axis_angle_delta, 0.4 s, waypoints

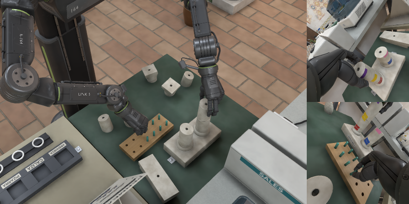R 500 -143 51, 0 0 -100, 95 33 0, 0, tips 13 32 104, 15 47 106, 5 37 57, -8 34 51, -18 34 46. L 669 13 187, -1 -2 -100, -86 50 0, 60, tips 13 -3 105, 20 -75 106, 6 -75 106, -8 -34 54, -18 -33 49. Base. Camera 998 -637 1067, -42 48 -77, 76 66 0

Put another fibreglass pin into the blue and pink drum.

right position: 2.4 1.0 5.8; rotation: -0.65 0.59 0.47 0.1; thumb: 0.2 0.6 -0.2; index: 0.0 -0.6 -0.2; middle: 0.0 0.0 -0.3; ring: 0.0 0.0 -0.2; little: 0.0 0.0 -0.2
left position: -3.4 -1.1 3.9; rotation: 0.10 -0.88 -0.46 1.0; gripper: 6.0; thumb: 0.0 0.0 0.0; index: 0.0 0.0 0.0; middle: 0.0 0.0 0.0; ring: 0.0 0.0 0.2; little: 0.0 0.0 0.0
base: 0.0 0.0 0.0
